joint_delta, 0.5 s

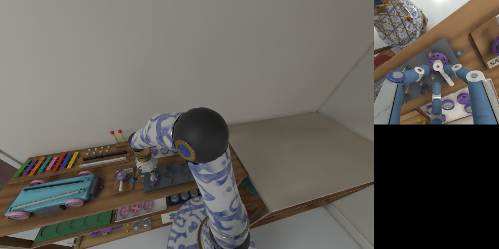R joints -34 16 5 117 -2 47 13, 363 241 877, -1 0 -100, 89 46 -1, 33, tips 0 -24 147, 21 12 147, -21 12 147. Torso joints 453. Base. Camera 22 133 1485, 73 -17 -66, -22 -98 0

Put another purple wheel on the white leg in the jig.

R529511501471502516433529t500483500i514508500m486508500 B500500500
